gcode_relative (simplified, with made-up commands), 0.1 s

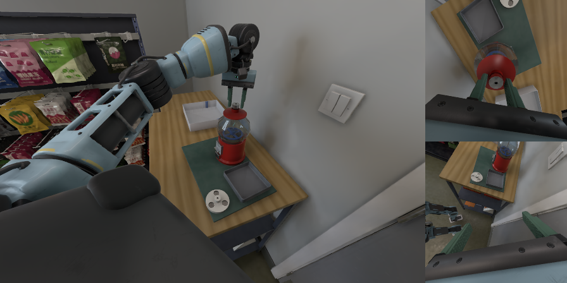R 310 -193 1215, 38 50 -78, 92 -11 38, 110. L 617 310 1127, 1 0 -100, -37 93 0, 37. Base. Head 39 40. Camera 157 53 1370, 60 48 -64, 63 -78 0

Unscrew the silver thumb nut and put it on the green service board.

T2 G91 G1 X0.0 Y0.0 Z0.0 A0.1 B0.2 C-9.9 S37.4
